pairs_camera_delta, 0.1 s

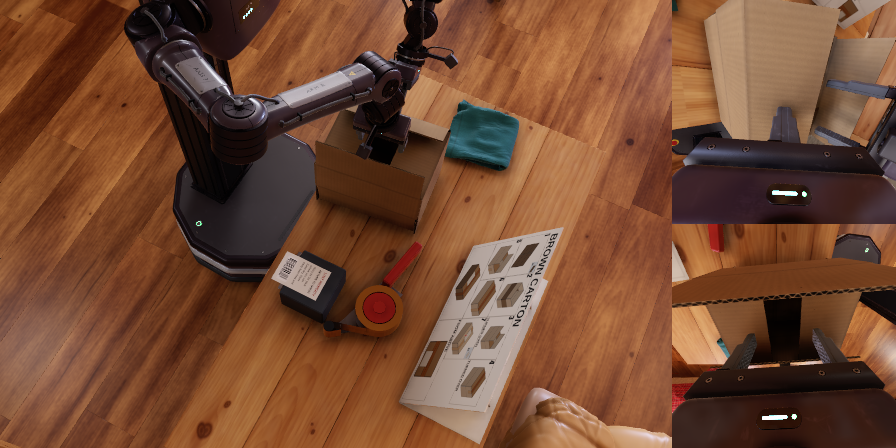R 99 -182 1591, 5 25 97, -94 -32 13, 82. L 134 -248 1641, -22 87 44, -26 38 -89, 0. Base. Camera 1624, 0 -42 -91

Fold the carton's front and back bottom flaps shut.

R: position x=-1 y=-4 z=-20 rotation rx=+0.9 ry=-0.2 rz=-1.0 grip=-3 | L: position x=+0 y=+1 z=+5 rotation rx=+0.6 ry=+0.1 rz=-0.1 grip=+1 | base forward=+0 left=+0 turn_left=+0.0
